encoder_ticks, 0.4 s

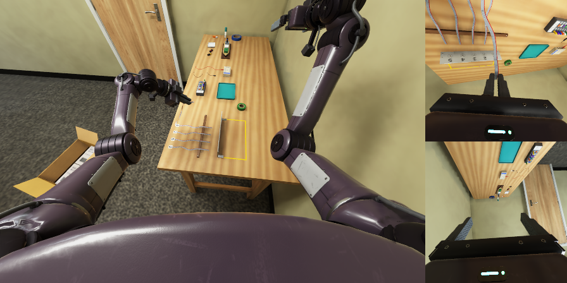R joints 56 0 19 85 -33 -81 15, 746 -288 528, 86 7 -50, -5 100 4, 110. L joints 55 6 11 41 -84 -53 -19, 691 113 244, 27 -63 -73, 95 5 31, 7. Torso joints 830. Camera 129 -1 729, 55 -1 -84, -1 -100 0
2687,2045,2259,3020,1672,1122,2214,110,2679,2117,2168,2516,1089,1446,1836,7,830

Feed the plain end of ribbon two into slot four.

2689,2045,2260,3019,1672,1121,2214,110,2627,2231,1962,2635,1098,1688,1907,8,829
